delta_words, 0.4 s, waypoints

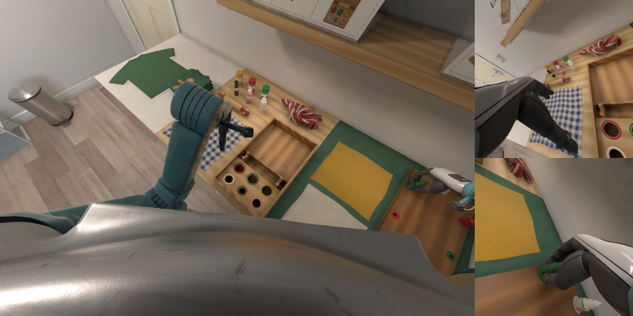R 682 580 180, 6 100 2, 8 -3 100, 18, tips 15 30 125, 24 63 125, 7 63 125. L -38 392 293, 0 100 0, -10 0 -100, 96, tips 15 12 123, 21 -106 124, 4 -106 125. Base. Camera 629, 0 89 45, 100 0 0

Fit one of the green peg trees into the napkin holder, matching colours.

R down 8 close 15t501504499i500496499m500498499
